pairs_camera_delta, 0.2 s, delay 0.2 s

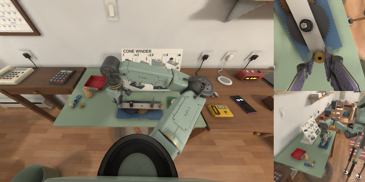R -103 68 547, 0 66 75, -41 69 -60, 22. Base. Head 1 49. Camera 543, 0 -66 -75

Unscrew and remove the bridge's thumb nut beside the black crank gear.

position x=-19 y=-12 z=-7 rotation rx=+0.1 ry=+8.2 rz=+9.5 grip=-6 | head pan=-0.1 tilt=+0.0
